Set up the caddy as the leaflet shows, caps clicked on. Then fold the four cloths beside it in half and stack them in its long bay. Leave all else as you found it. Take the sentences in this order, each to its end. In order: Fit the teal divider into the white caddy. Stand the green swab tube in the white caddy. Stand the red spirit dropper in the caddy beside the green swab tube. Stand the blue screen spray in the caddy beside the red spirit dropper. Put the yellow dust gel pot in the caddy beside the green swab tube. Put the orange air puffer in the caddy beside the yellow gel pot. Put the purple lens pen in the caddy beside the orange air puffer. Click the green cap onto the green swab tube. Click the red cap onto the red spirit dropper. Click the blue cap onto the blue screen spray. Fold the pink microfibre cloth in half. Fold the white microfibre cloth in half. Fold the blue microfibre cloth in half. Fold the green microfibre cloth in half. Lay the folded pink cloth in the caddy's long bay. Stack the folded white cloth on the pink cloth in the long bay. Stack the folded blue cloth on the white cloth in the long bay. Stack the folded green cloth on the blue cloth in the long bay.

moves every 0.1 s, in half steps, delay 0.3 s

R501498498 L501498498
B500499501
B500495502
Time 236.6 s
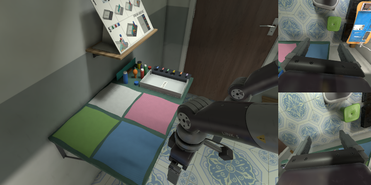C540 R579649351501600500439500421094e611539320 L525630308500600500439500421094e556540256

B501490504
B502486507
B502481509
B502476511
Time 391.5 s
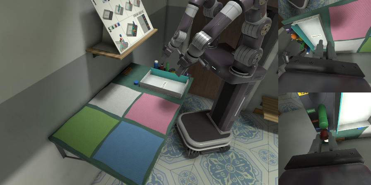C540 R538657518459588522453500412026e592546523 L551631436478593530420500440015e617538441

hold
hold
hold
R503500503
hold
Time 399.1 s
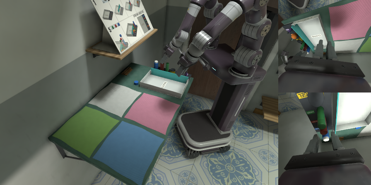C540 R539653516458588522453500412043e596544524 L551631436478593530420500440015e617539441

R448506454497500497500
R445508458497500497500
R439512462
R438516466498498499500
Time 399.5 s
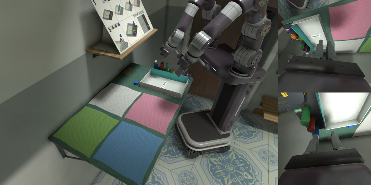C540 R531652507460589522452500412043e592547520 L551631436478593530420500440015e617539441

R436516470
R436516471498500499500
R434518471498500499500
R433520473498500499500
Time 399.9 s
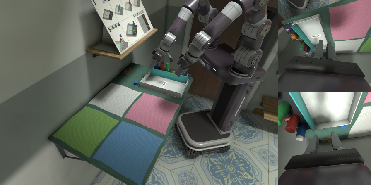C540 R518655498463590521453501412043e583555514 L551631436478593530420500440015e617539441

R439526475498500499500
R445532477496498499500
R455540482
R466542488498500499500
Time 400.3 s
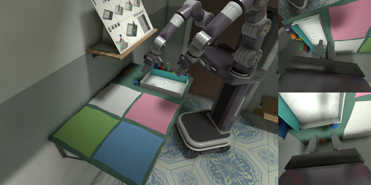C540 R502659491465591520452501412043e571570509 L551631436478593530420500440015e618539441

R475538491498500499500
R483530494498500499500
R491516497
hold
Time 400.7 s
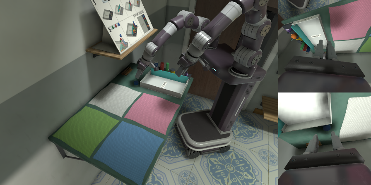C540 R494668487467592519452501412043e565583507 L551631436478593530420500440015e618539441

hold
hold
hold
R501500503
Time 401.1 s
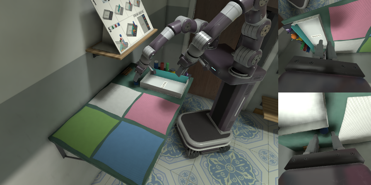C540 R492671486467593518453500412043e564586506 L551631436478593530420500440015e618539441

R501504503
R501506503
R499508504
R499508504
R499510502
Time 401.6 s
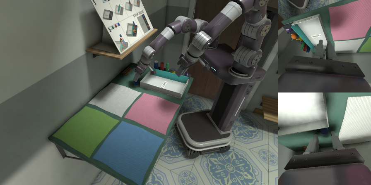C540 R492672486467593518453500412043e564586506 L551631436478593530420500440015e618539441

R499510502
R501510503
R501508504498500499500
R501508504
